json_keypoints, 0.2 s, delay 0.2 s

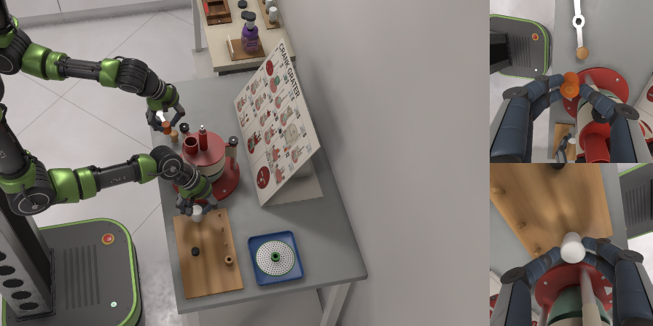R 478 -150 56, 0 0 -100, -96 28 0, 26, tips 0 -21 145, 12 22 146, -12 22 146. L 431 107 143, 1 0 -100, 100 5 1, 19, tips 0 18 145, 12 -18 146, -12 -18 146. Base. Camera 407 -1062 1570, 13 56 -82, 98 -20 2
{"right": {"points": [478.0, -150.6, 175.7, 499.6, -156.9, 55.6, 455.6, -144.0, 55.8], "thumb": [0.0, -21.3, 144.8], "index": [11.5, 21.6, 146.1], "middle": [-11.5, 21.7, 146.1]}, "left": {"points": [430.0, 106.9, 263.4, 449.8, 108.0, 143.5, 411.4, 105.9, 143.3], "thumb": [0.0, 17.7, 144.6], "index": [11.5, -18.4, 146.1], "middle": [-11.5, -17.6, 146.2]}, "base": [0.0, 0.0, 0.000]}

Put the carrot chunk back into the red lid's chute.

{"right": {"points": [478.1, -150.5, 175.9, 492.6, -154.7, 55.9, 462.9, -146.0, 56.0], "thumb": [0.0, -13.1, 142.3], "index": [11.5, 13.9, 144.2], "middle": [-11.5, 15.2, 144.2]}, "left": {"points": [444.9, 82.3, 314.5, 456.1, 85.6, 194.5, 433.7, 79.3, 194.5], "thumb": [0.0, 12.4, 142.8], "index": [11.5, -14.3, 145.0], "middle": [-11.5, -12.6, 144.3]}}
